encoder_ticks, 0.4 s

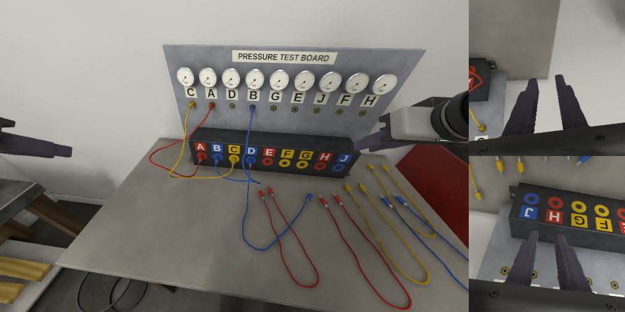R joints 94 85 -68 135 -105 88 -122, 440 -361 242, 63 -11 -77, 17 98 0, 26. L joints 116 90 -87 131 -97 82 -139, 442 369 264, 64 0 -77, 0 100 0, 26. Torso joints 361. Base. Head -4 42. Camera 153 -6 487, 74 -5 -67, -7 -100 0
3114,3019,1273,3589,848,3044,665,26,3372,3073,1056,3536,947,2978,468,26,361,0,0,2048,2003,2526

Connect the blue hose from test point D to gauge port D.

3067,2884,1225,3620,725,3186,959,26,3372,3073,1056,3536,947,2978,468,26,361,0,0,2048,2002,2526
